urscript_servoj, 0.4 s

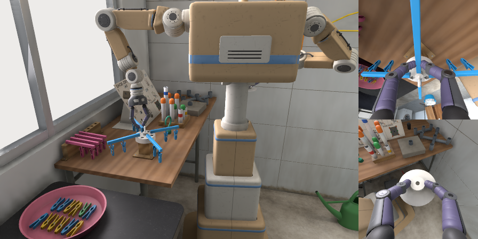R joints 25 53 -60 130 -25 -38 151, 338 -119 234, 49 58 -65, 76 -64 0, 27, tips 0 -23 146, 0 20 146. L joints -30 100 -55 127 -15 -22 -135, -5 450 129, -18 -8 -98, 54 -84 -3, 5, tips 0 11 145, 0 -10 146. Torso joints 679. Base. Camera -1175 173 648, 92 7 -38, 7 -100 -1
servoj([0.4292, 0.9213, -1.0480, 2.2641, -0.4402, -0.6591, 2.6307]) # right
rq_move(201) # right
set_thumb([0.000, -0.023, 0.146]) # right
set_index([0.000, 0.020, 0.146]) # right
servoj([-0.5291, 1.7418, -0.9644, 2.2210, -0.2606, -0.3869, -2.3520]) # left
rq_move(246) # left
set_thumb([0.000, 0.011, 0.145]) # left
set_index([0.000, -0.010, 0.146]) # left
set_torso([0.679])
set_base([0.000, 0.000, 0.0000])

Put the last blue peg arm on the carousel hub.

rq_move(232) # right
set_thumb([0.000, -0.016, 0.144]) # right
set_index([0.000, 0.011, 0.143]) # right
servoj([-0.5289, 1.7311, -0.9609, 2.2111, -0.2654, -0.3877, -2.3554]) # left
rq_move(255) # left
set_thumb([0.000, -0.021, 0.124]) # left
set_index([0.000, 0.035, 0.110]) # left
